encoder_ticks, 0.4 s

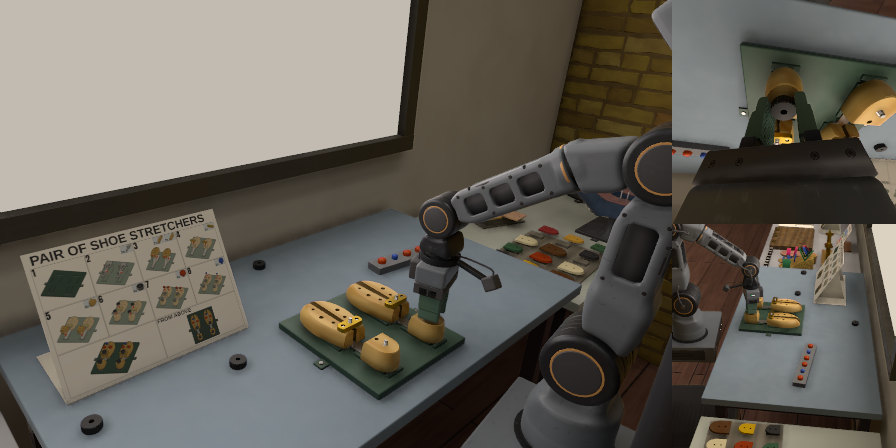R joints 0 -12 137 0 55 168, 328 -1 79, 0 0 -100, -20 98 0, 28. Torso joints 327. Base. Camera -50 773 600, 57 -72 -40, -77 -64 5
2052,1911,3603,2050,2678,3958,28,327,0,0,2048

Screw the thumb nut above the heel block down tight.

2051,1911,3604,2049,2677,3992,38,327,0,0,2048
